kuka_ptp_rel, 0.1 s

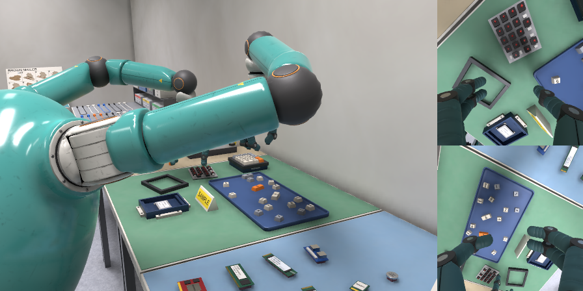R joints 123 85 -69 105 109 -102 -132, 488 -273 172, 0 0 -100, -100 -6 0, 51, tips 0 -35 132, 12 33 133, -12 33 133. L joints 133 45 -89 92 -72 82 9, 512 12 77, 0 -1 -100, 44 -90 1, 79, tips 0 49 146, 12 -48 147, -12 -48 147. Torso joints 343. Base. Camera -238 -799 417, 71 65 -26, 67 -74 -3

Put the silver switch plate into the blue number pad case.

R: PTP_REL {A1 0.32, A2 0.03, A3 0.15, A4 -0.11, A5 0.12, A6 -0.30, A7 0.02}
R: GRIP(50.9)
L: PTP_REL {A1 0.31, A2 -0.77, A3 -1.45, A4 -5.35, A5 0.74, A6 0.25, A7 2.23}
L: GRIP(79.7)
SET_torso({t1 -2.1})
